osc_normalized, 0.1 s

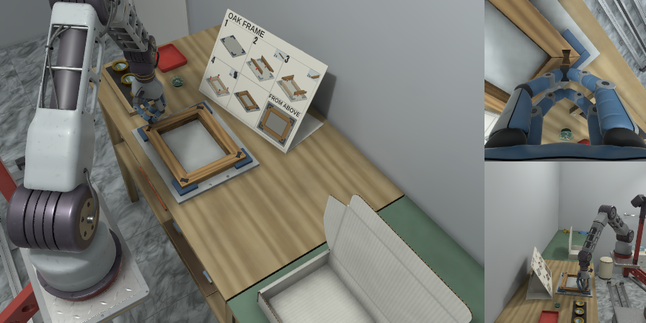R 583 472 882, 0 -1 -100, -72 70 0, 3, tips 19 -10 146, 18 10 146, -18 4 146, -18 -6 146. Base. Camera 276 -562 1884, 34 55 -76, 85 -52 1

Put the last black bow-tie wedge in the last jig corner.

[-0.003, 0.001, -0.004, 0.000, 0.000, 0.000, 1.00, 0.000, 0.000, 0.000, 0.000, 0.000, 0.000, 0.000, 0.000, 0.000, 0.000, 0.000, 0.000, 0.000, 0.000, 0.000]
